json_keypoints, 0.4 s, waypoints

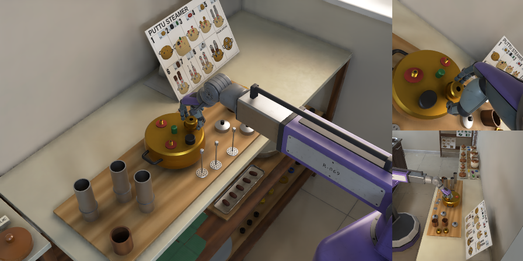R 736 204 130, -2 -1 -100, 98 21 -2, 53, tips 15 14 122, 24 81 123, 6 81 123, -8 31 78, -18 32 70. Base. Camera -201 689 1148, 62 -33 -71, -48 -88 -1
{"arm": {"points": [738.4, 205.5, 250.3, 700.8, 196.5, 131.0, 771.9, 211.8, 129.6], "thumb": [15.0, 13.6, 121.6], "index": [24.1, 81.3, 122.6], "middle": [6.4, 81.4, 122.7], "ring": [-8.3, 30.9, 77.7], "little": [-18.5, 32.1, 70.0]}, "base": [0.0, 0.0, 0.000]}

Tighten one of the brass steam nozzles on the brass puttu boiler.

{"arm": {"points": [738.2, 202.9, 251.3, 723.0, 169.6, 131.4, 753.0, 236.0, 131.3], "thumb": [15.1, 12.9, 121.7], "index": [24.1, 80.8, 122.6], "middle": [6.4, 81.6, 122.7], "ring": [-8.3, 30.9, 77.5], "little": [-18.2, 32.3, 70.5]}, "base": [-0.1, 0.2, 0.000]}
